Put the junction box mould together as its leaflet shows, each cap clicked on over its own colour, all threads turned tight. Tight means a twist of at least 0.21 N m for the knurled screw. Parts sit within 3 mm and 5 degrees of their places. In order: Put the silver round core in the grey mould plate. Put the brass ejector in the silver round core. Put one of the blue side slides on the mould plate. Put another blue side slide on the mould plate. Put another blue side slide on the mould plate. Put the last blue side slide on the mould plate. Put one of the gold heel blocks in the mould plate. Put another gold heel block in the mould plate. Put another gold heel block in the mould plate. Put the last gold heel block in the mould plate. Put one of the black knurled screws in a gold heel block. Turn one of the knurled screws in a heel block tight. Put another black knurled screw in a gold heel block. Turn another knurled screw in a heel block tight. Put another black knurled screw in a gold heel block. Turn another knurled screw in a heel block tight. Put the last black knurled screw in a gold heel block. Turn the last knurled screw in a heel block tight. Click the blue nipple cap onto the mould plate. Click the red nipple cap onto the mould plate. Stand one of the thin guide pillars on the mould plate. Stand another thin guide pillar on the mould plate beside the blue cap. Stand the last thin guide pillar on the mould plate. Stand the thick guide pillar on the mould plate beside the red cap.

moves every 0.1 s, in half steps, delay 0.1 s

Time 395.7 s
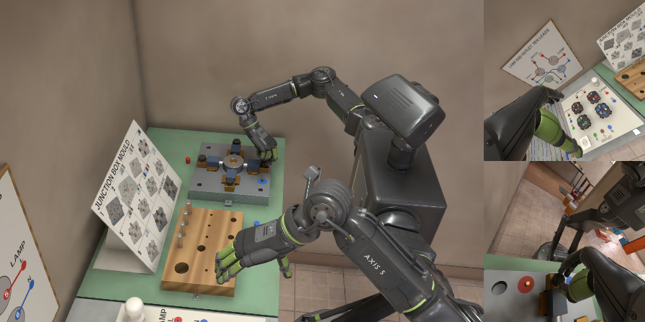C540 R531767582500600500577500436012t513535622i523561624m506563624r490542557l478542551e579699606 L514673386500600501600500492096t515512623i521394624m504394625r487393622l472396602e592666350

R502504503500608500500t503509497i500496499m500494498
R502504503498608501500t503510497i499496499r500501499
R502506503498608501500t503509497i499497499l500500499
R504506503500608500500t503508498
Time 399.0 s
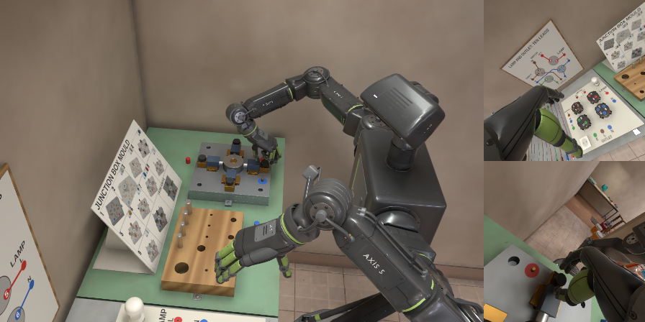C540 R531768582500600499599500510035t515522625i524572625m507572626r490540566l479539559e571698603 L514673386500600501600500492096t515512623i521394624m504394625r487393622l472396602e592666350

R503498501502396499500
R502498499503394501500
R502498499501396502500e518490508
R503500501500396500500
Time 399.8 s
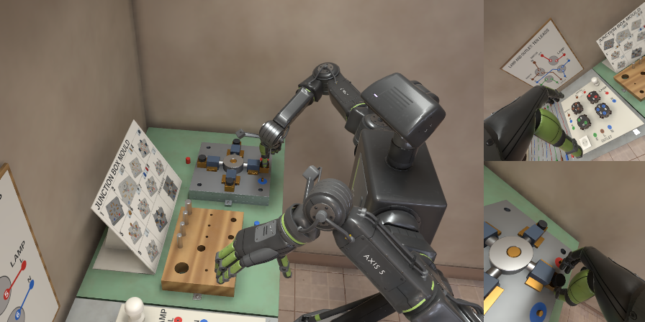C540 R531768582500600500490500600035t515522625i524572625m507572626r490540566l479539559e585697608 L514673386500600501600500492096t515512623i521394624m504394625r487393622l472396602e592666350

R500498500500412500500
R501500502500430500500
R501500502499460503500
hold
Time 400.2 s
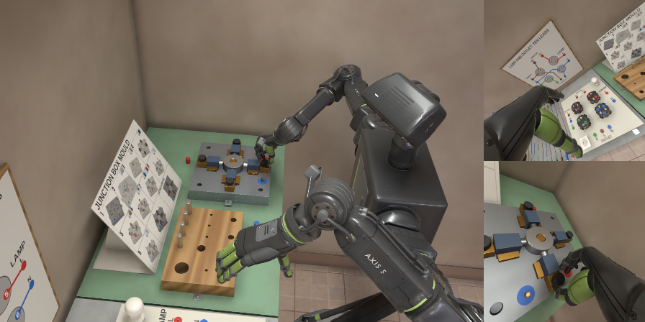C540 R531768582501600501444500583035t515522625i524572625m507572626r490540566l479539559e599700610 L515673386500600501600500492096t515512623i521394624m504394625r487393622l472396602e592666350

hold
hold
hold
Rt500506500i500495500m500494500
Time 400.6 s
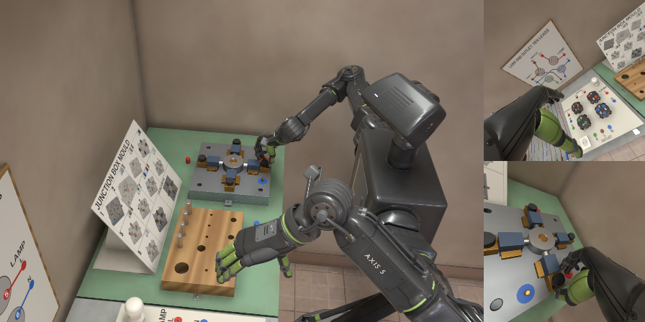C540 R531768582500600500442500581035t515522625i524572625m507572626r490540566l479539559e602700610 L514673386500600501600500492096t515512623i521394624m504394625r487393622l472396602e592666350

R502498499499502498500
R502498499499504498500t500506500i500495500m500494500
R500498500500508500500t500505500i500495500m500496500
R498500501501516502500t500501499i500498500m500499499
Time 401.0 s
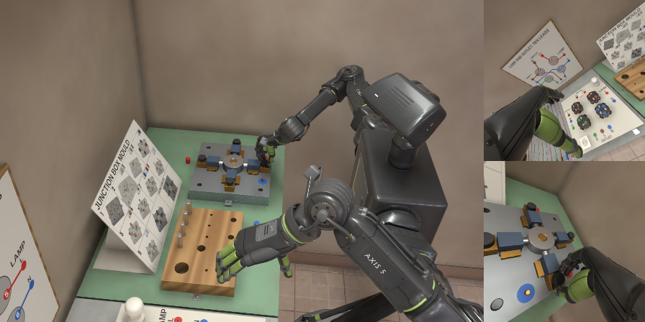C540 R531767582500600500444500583024t515527625i524567625m507565626r490540566l479539559e602700610 L514673386500600501600500492096t515512623i521394624m504394625r487393622l472396602e592666350

R498500501500526500500t501508497i499498499m500497498r500500499
R500498500500544500500t502517495i499495498m499494497r500500497l500500497
R498498501502564499500t504526491i498490497m499490496e424480488
R498498501502584499500t505530488i498486495m499488495r500500497
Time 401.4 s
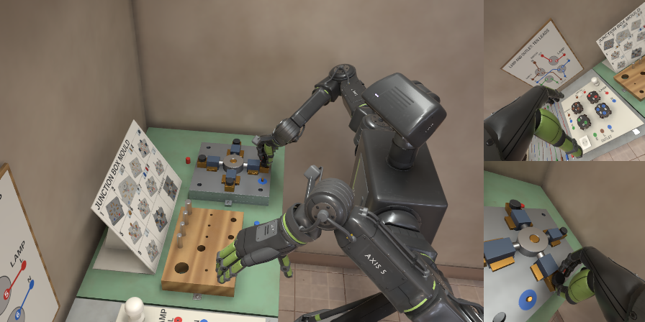C540 R531768582500600500473500596019t513529624i524565625m506562624r490540564l479539557e590698609 L515673386500600501600500492096t515512623i521394624m504394625r487393622l472396602e592666350

R497498504502600499500t506530488r500500497l501501498
R497500504500606500500t506528490i498487496l501501498
R497502504500608500500t505521492i499493498r500500497l501501498
R497502504500608500500t504517494i499495499m500492497l500500498e453500481
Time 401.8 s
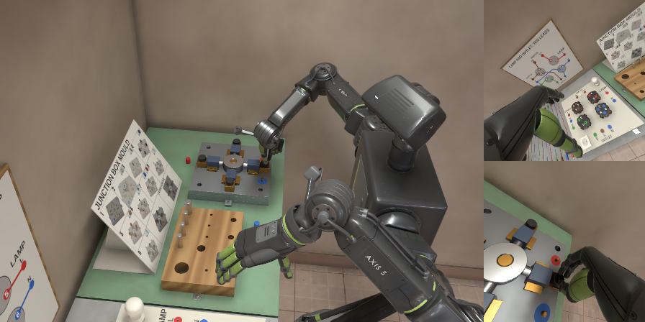C540 R531767582500600500538500593009t513536622i523560623m505560624r490540561l479540555e577696605 L515673385500600501600500492096t515512623i521394624m504394625r487393622l472396602e592666350

R497502504500608500500t504513496i500497500m500495498r500501497l500500498
R497502504500608500500t504507498i500500501m501497499l500500498
R498502505500608500500t504503499i500502500m501499499r500501498l500501498
R498504505500608500500t504501500i500503501m501500500
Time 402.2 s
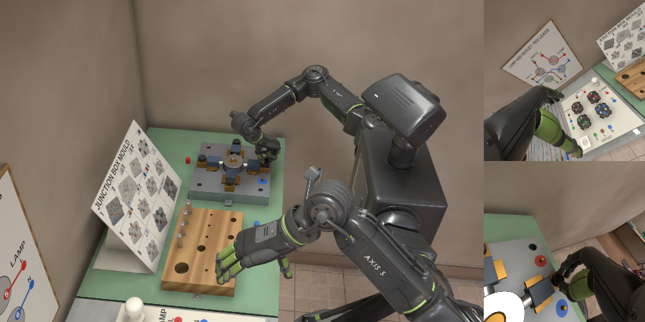C540 R531767581500600500596500529009t512536622i523560624m506561625r490541557l479541552e570698602 L514673385500600501600500492096t515512623i521394624m504394625r487393622l472396602e592666350

R499504507498608501500t503498501i500504501r499502499e518504508 Le501500502
R501504506498608501500m500499500r499501500l500500501
R503504505500608500500r500501501
R503504505500606500500
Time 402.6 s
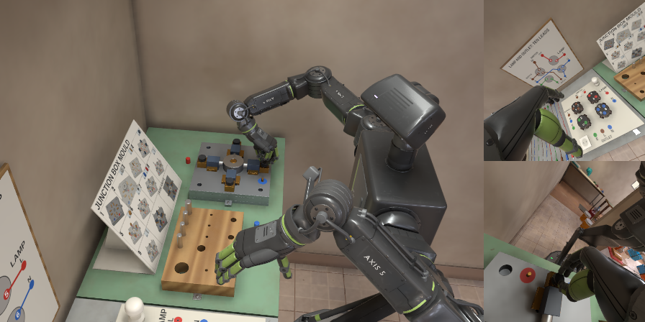C540 R531767582500600500592500461011t512536623i523561624m506562625r490542557l478541552e573699604 L514673385500600501600500492096t515512623i521394624m504394625r487393622l472396602e592666350

R503504505500606500500r500500502l501499501
R503504505500608500500
R503504505500608500500
R505504504500608500500l500500501
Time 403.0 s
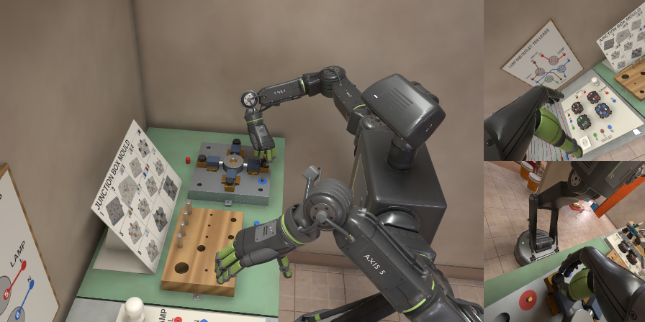C540 R531767582500600500537500407012t512536623i523563625m506562625r490542559l479540553e586700608 L514673386500600501600500492096t515512623i521394624m504394625r487393622l472396602e592666350

R505504504498608501500
R504504503498608501500
R505504502500606500500
R505504502500592500500t503499500e582506491
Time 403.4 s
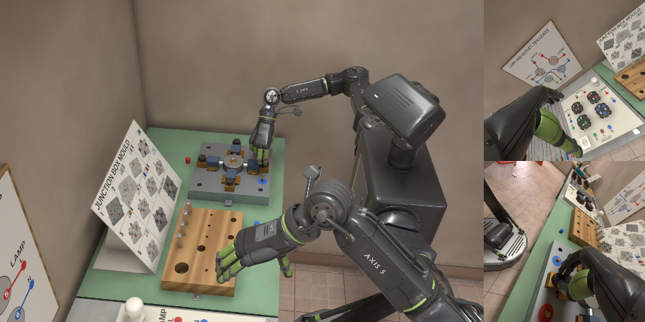C540 R531767582500600501452501412012t512536623i523564625m506562625r490542559l478541554e611701610 L514673386500600501600500492096t515512623i521394624m504394625r487393622l472396602e592666350

R504504500498572501500r500500499l501500499
R503504501498540501500t503500500i500499500m500498499
hold
R502504499500502500500t503502500m500497499
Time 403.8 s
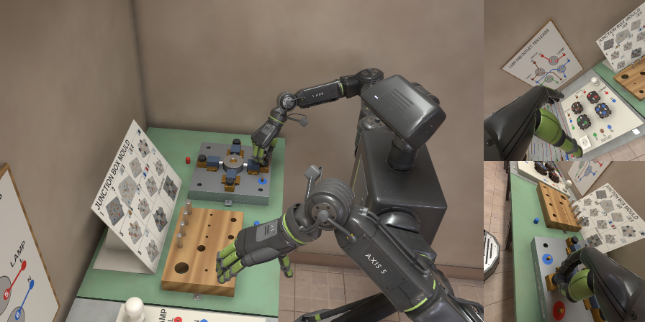C540 R531767582500600500426500433012t513536622i523563625m506563625r490542559l479540553e618702609 L515673386500600501600500491096t515512623i521394624m504394625r487393622l472396602e592666350

Rt502503499i500498499
Rt502504499m500496498r500500499
Ri500498499l500501499
Rt502500500i500501500m500499499r500500501l500500501
R502504499500498500500t502492501i500506501m500505500r500499505
R502504499500496500500t502487502i500509501m500509500r500499504l501498506
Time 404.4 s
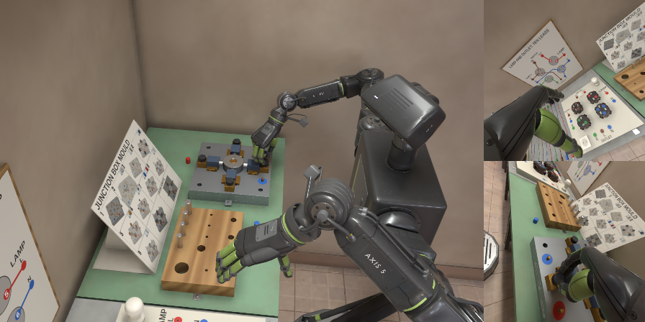C540 R531767582499600500426500433013t513535622i523564624m506563624r490542560l479541554e619702609 L515673386500600501600500492096t515512623i521394624m504394625r487393622l472396602e592666350

R503504501499492498500t502485502i501508501l500499504
R503504501499482498500t502485502r500500502l500500503
R500500500500470500500t500493501r500500502l500500502
R500498500501450502500t500499500r500500502
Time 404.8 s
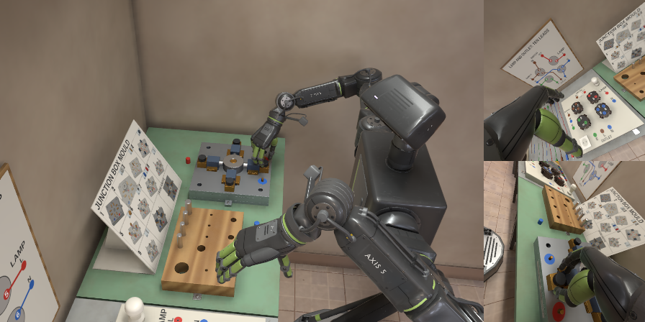C540 R531768582500600500435500424037t515520624i524572625m506572625r490541564l479539558e616702609 L515673386500600501600500492096t515512623i521394624m504394625r487393622l472396602e592666350

R500498500501432502500t500502500r500500502
R500498500500414500500
R500498500500402500500r500499501e407494502
R497498499500396500500
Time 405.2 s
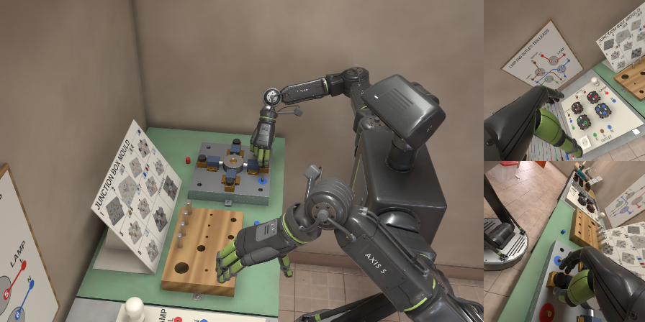C540 R531768582500600500481500402035t516521624i524572625m506572625r490541565l479539559e606702610 L515673386500600501600500492096t515512623i521394624m504394625r487393622l472396602e592666350

R497498499503394501500e402488489 Le500500500
R502500499502394499500
R501496502502394499500
R502500499502394499500
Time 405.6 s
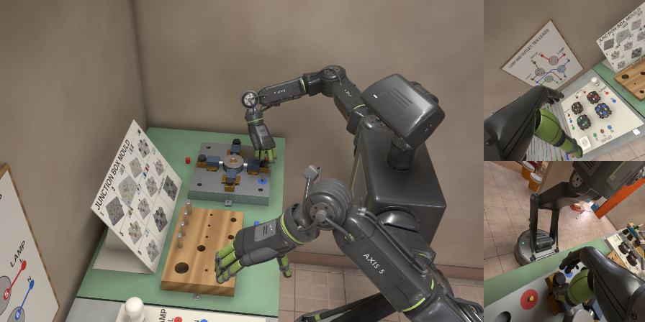C540 R531767582500600499564500423035t516521624i524572625m506572625r490540566l479539559e582700607 L514673386500600501600500492096t515512623i521394624m504394625r487393622l472396602e592666350

R502500499503396501500
R503500501503396501500e453492481
R503498501502394499500
R502498499502394499500
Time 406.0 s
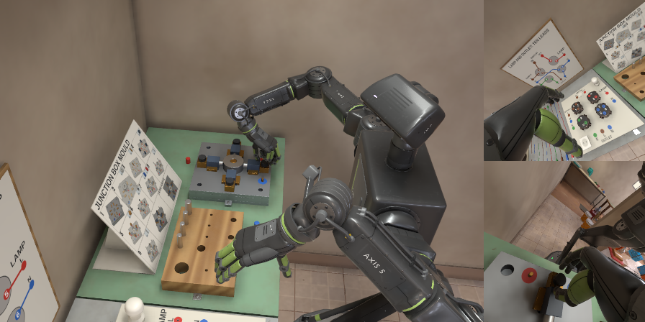C540 R531768582500600500600500491035t516521624i524572625m506572625r490540566l479539559e572699603 L514673386500600501600500492096t515512623i521394624m504394625r487393622l472396602e592666350

R502500499500396500500e487490493
R503500501500396500500
R503498501500394500500
R503498501500396500500
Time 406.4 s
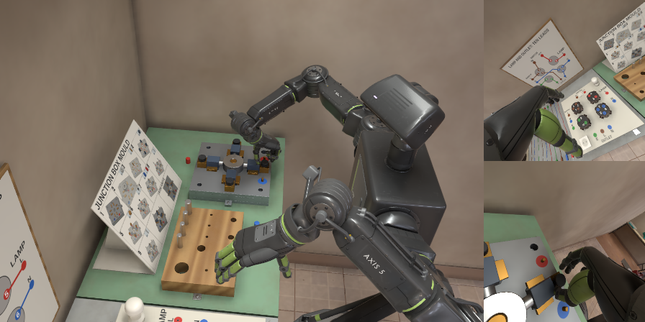C540 R531768582500600500583500556035t516521624i524572625m506572625r490540566l479539559e570697602 L514673386500600501600500491096t515512623i521394624m504394625r487393622l472396602e592666350

R503498501500396500500e529494511
R503500501501396502500
R503500501501396502500
R503500501500396500500
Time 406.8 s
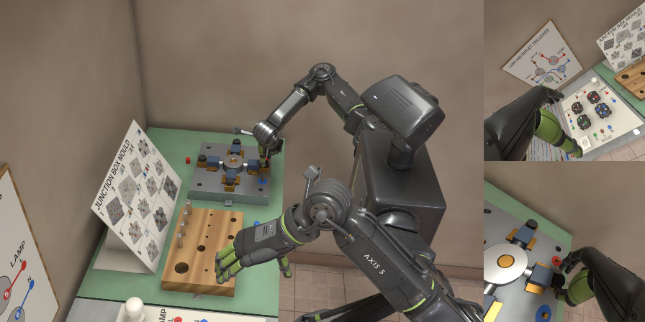C540 R531768582500600500510500600035t516521624i524572625m506572625r490540566l479539559e581697606 L514673386500600501600500491096t515512623i521394624m504394625r487393622l472396602e592666350

R500498500500398500500
R500498500500412500500
R501498502500430500500
R501500502498460501500
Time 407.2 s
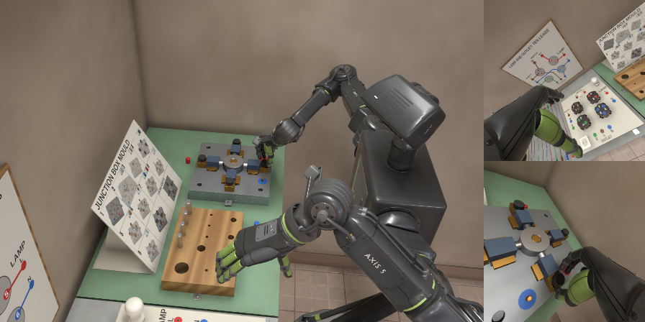C540 R531767582501600500452500588035t516521624i524572625m506572625r490540566l479539559e595700610 L515673386500600501600500492096t515512623i521394624m504394625r487393622l472396602e592666350

hold
hold
hold
hold
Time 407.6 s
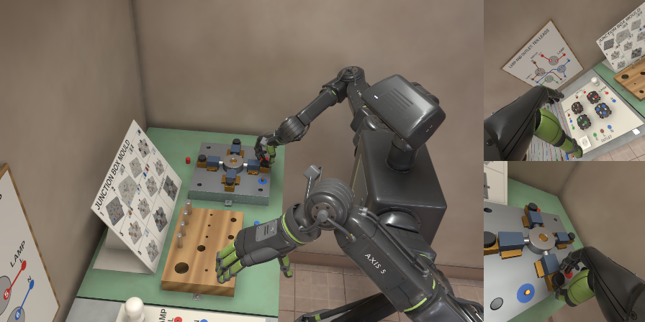C540 R531768582500600500442500581035t516521624i524572625m506572625r490540566l479539559e603701610 L514673386500600501600500492096t515512623i521394624m504394625r487393622l472396602e592666350

Rt499505500i500495500m500496501
R501498502500502500500
R500498500500504500500t500505500i500495500m500495500
R500500500500508500500t500504500i500495500m500494500
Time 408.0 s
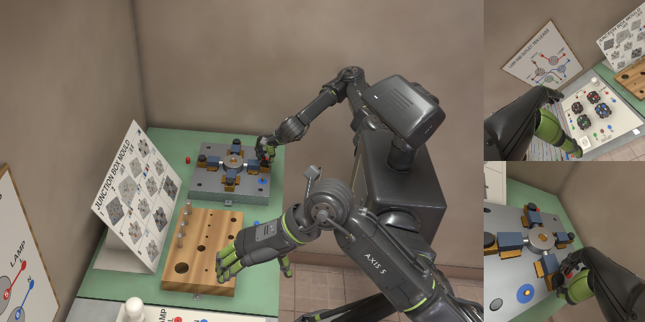C540 R531767582500600500443500582027t515526624i524567625m506568626r490540566l479539559e603701610 L515673386500600501600500492096t515512623i521394624m504394625r487393622l472396602e592666350

R500500500500516500500t500504500
R500498500500526500500t500504499i499499499m500499499e464488497
R500500500500544500500t501506498i499498499m500499498r500500499l500500499
R500500500502564499500t502509498i499495499m500497499r500501498l500500498
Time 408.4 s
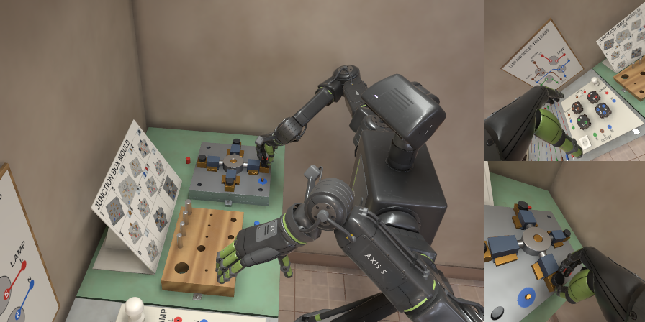C540 R531767582500600499461500592021t514528624i524565625m506564624r490540566l479539559e595699610 L515673386500600501600500492096t515512623i521394624m504394625r487393622l472396602e592665350

R498500501502584499500t502508499e406482479
R498498501500600500500t503507499r500500498
R498498501500606500500
R498500501500606500500t505508498r500500499l501500499e435494474
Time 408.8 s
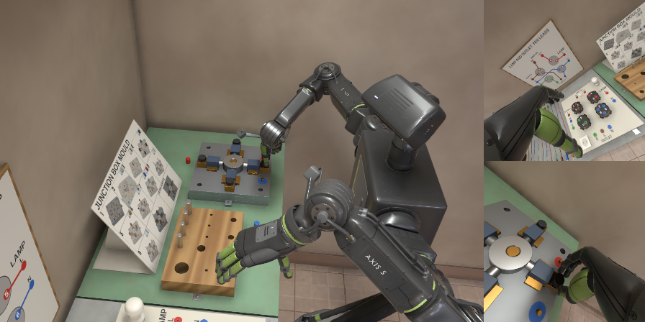C540 R531767582499600500529500596018t513529624i524563625m506561625r490540563l478539557e577697605 L514673386500600501600500492096t515512623i521394624m504394625r487393622l472396602e592666350

R499500503500608500500
R497500504500608500500r500501499l500501499
R499502503499606498500t502505499m500498499
R499502503499606498500t501504500i500498500r500500498l500501499
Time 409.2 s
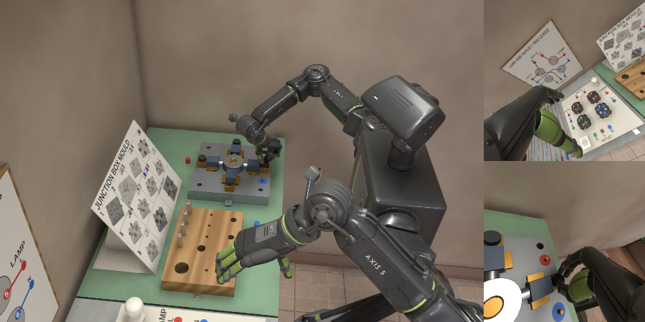C540 R531767582500600500588500547013t514534623i523561625m506562625r490541562l479540556e570697602 L514673386500600501600500491096t515512623i521394624m504394625r487393622l472396602e592666350

R499502503500608500500t501505499i500497499m500497499r500500498l500500498e506506503
R501504502500608500500t502506499m500496499r500500497l500500498
R501504502498608501500t502504499l500501498
R501504502498608501500t502502500i499500500m500497499r500501497l500501498
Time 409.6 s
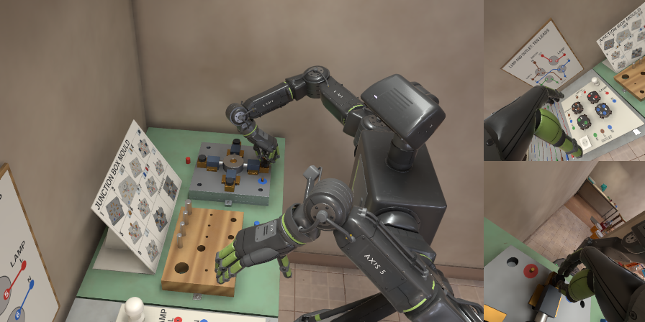C540 R531767582500600500595500470011t514535623i524559624m507563625r490541559l478541554e573699604 L514673386500600501600500492096t515512623i521394624m504394625r487393622l472396602e592666350

R502504503498608501500t502500500i500501500m500498499
R502504503500608500500t502499500r499501500l501500500
R500504504500608500500t502498501i500502501m500499500r500500502l501499502
R500502504501606502500r500499503
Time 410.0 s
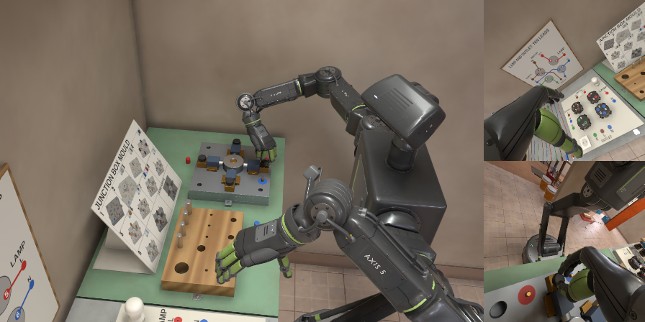C540 R531767582501600500546500411011t514535623i523560624m507563625r490542559l479541553e586701608 L514673386500600501600500492096t515512623i521394624m504394625r487393622l472396602e592666350

R502502503499608503500t502500500i500501500m499498499
R501504502499608503500t501499500i500501500
R501504502500608500500t501499500
R502504503500604500500l500500501
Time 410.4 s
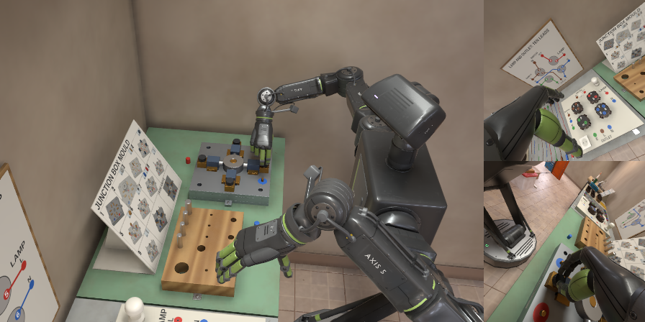C540 R531767582501600501469501405012t514534623i523560624m506563625r490541560l479540555e606701610 L515673386500600501600500492096t515512623i521394624m504394625r487393622l472396602e592666350

R502504503499592503500t502502499i500499500m500497499r500500499l500500499e582506491
R501504502499572503500t502504499m500496499r500501498l500501498
R499502503499542503500r500501497
Rt502505499i499499500m500495498l500501498
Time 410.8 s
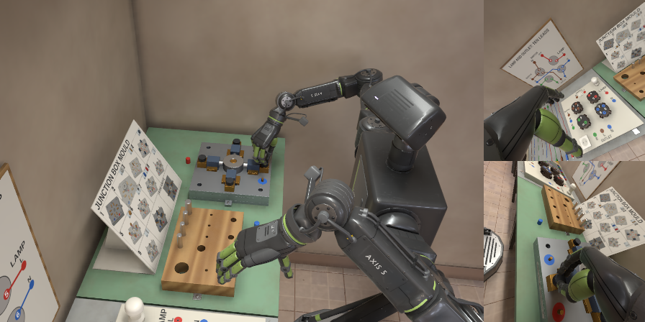C540 R531767582500600500426500433011t514535623i524559624m506563625r490542559l479541553e618702609 L515673386500600501600500491096t515512623i521394624m504394625r487393622l472396602e592666350

Rr499501498l500501498
Rt502503499m500496498
Rt502502500i500499500m500497499
Rt501498500i500503500m500500499r500500501l501499501
R500502504502498499500t501492501i500509501m500506500r500499504l501499503
R501500502502496499500t501487501i500513501m500510500r500498508l500498504
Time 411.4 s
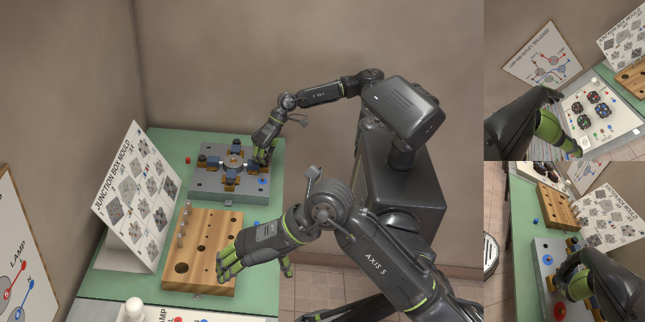C540 R531767582500600500425499433011t514535623i523560624m506563625r490543557l478542552e619702609 L515673386500600501600500492096t515512623i521394624m504394625r487393622l472396602e592666350

R501500502500492500500t500486502i501511501l500499503
R500498500501482502500r500499505
R500498500501466502500t500497500l500500502
R500498500500436500500
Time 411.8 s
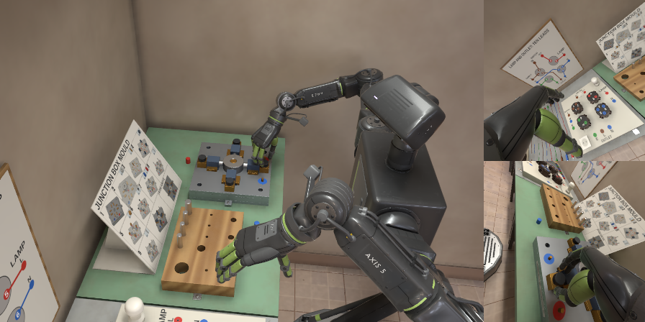C540 R531767582500600500430500428036t515521624i524573625m506572625r490540565l478540556e617702609 L515673386500600501600500491096t515512623i521394624m504394625r487393622l472396602e592666350

R498498501500408500500l500500502
R497498499500394500500e402492505
R497498499500394500500l501500501
R497498499500410500500l501500501e415490492 Le499502498
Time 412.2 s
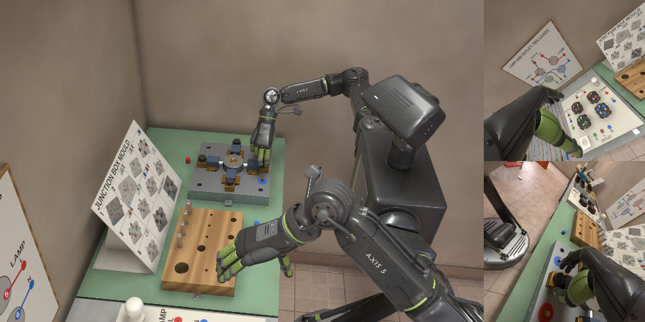C540 R531767582500600500494500400037t515521624i524573625m506573625r490540566l478540558e598701610 L515673386500600501600500492096t515512623i521394624m504394625r487393622l472396602e592665350

R502500499502434499500
R502496499502458499500
R504498500500474500500l500499501
R503500501500486500500
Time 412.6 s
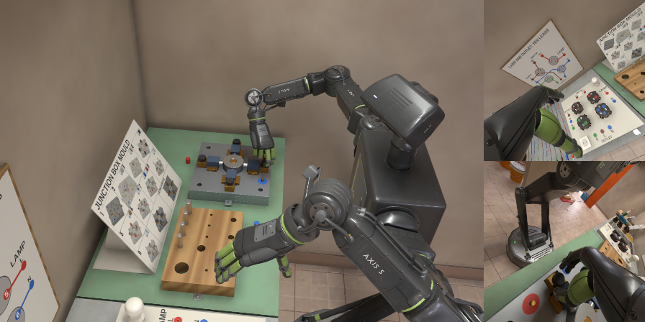C540 R531767582500600500537500407037t515521624i524573625m506573625r490540566l479540559e588700608 L514673386500600501600500492096t515512623i521394624m504394625r487393622l472396602e592666350

R501500502502494499500
R500498500502498499500
hold
hold
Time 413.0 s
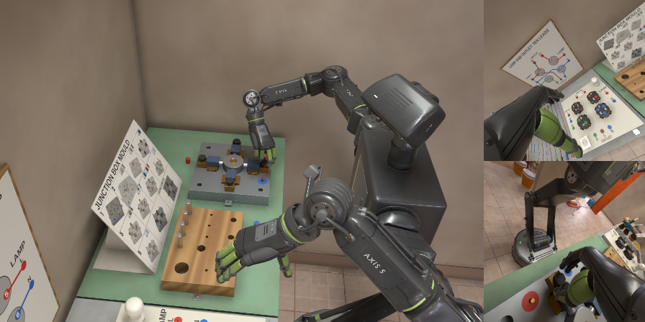C540 R531767582500600500542500409037t515521624i524573625m506573625r490540566l478539559e587700608 L514673386500600501600500492096t515512623i521394624m504394625r487393622l472396602e592666350

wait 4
R502498499
hold
hold
R502500499500498500500
Rt500505500i499497500m500498500r500500499l501500499
R501500497500496500500t500500501i499500500m500501500r501500500l501500500
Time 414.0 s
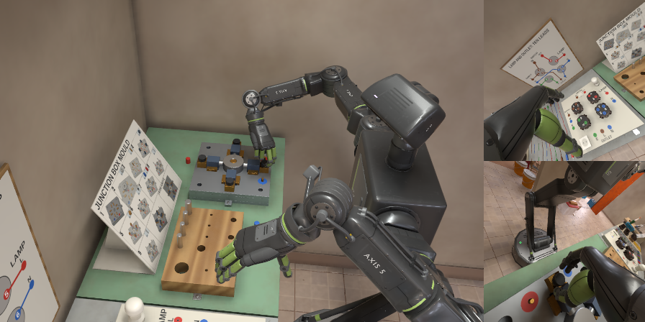C540 R531767582500600500542500409036t515522624i524573625m506572625r490540566l479539559e587700608 L514673386500600501600500492096t515512623i521394624m504394625r487393622l472396602e592666350

R501500497498492501500t501506499i499497499m500497499r500500499
R502500499498482501500t500499500i501500500m500500501r500500501l500500501
R502498499500470500500i501500500
R500498500501450502500m500501501
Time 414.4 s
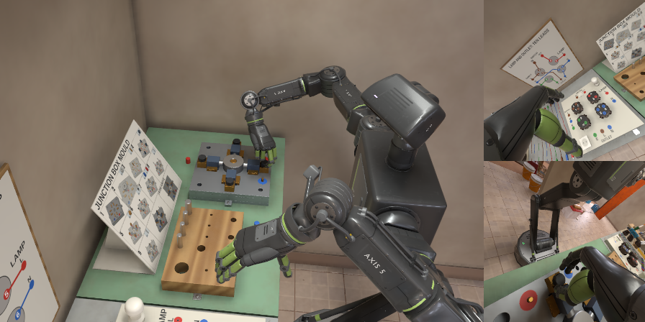C540 R531767582500600499554500416033t515523624i524571625m506572626r490540566l479539560e584700608 L514673386500600501600500492096t515512623i521394624m504394625r487393622l472396602e592666350

R500498500501432502500
R502498499502416499500e449490483
R502498499502404499500r500500499
R500498500502400499500
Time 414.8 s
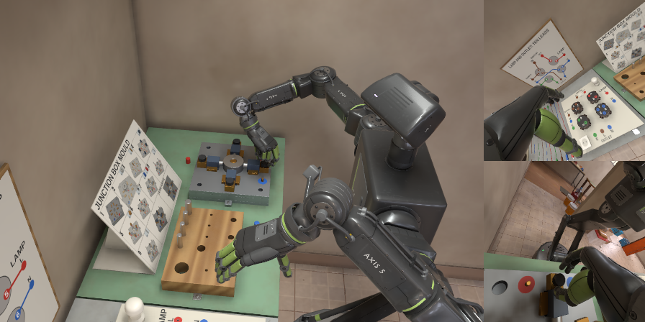C540 R531767582499600500592500461034t515522624i524571625m506572626r490540567l479539560e575699604 L514673386500600501600500492096t515512623i521394624m504394625r487393622l472396602e592665350

R502500499502400499500
R502498499501400502500e481490490
R503498501501398502500
R504498500502398499500
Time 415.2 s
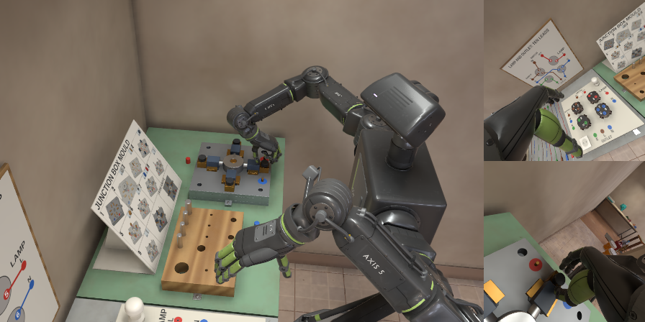C540 R531767582499600500594501535034t515522624i524572625m506572626r490540566l479539560e570697602 L514673386500600501600500492096t515512623i521394624m504394625r487393622l472396602e592666350

R503498501502400499500
R503500501500400500500e521490509
R503500501500400500500
R503498501500400500500
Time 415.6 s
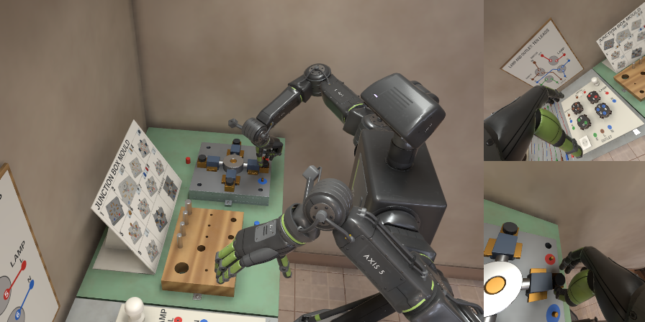C540 R531768582500600500544500590034t515522624i524572625m506572626r490540566l479539560e574696604 L514673386500600501600500492096t515512623i521394624m504394625r487393622l472396602e592666350

R503498501500400500500
R503500501500398500500
R503500501501400502500
R502498499501414502500
